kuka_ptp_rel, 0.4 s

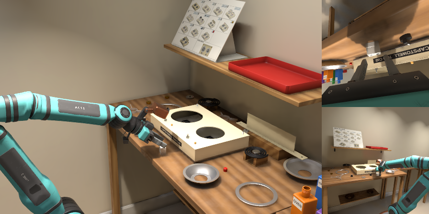R joints 13 -30 140 -43 26 54, 472 -159 55, 66 -45 -61, 56 83 0, 49. Base. Camera -606 -1194 826, 67 64 -38, 69 -72 -1

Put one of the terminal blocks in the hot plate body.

PTP_REL {A1 3.80, A2 5.65, A3 -9.25, A4 23.36, A5 19.59, A6 -22.54}
GRIP(63.9)
